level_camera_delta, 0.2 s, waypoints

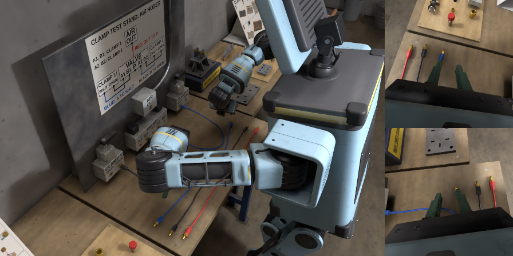R 162 985 1218, 24 79 57, 93 -1 -38, 35. L -106 984 759, -30 79 -54, -87 1 50, 34. Base. Camera 1082, 1 67 75, 100 -1 0

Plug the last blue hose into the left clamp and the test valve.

R513502494500512500500 L499503471500487499505 B500500500
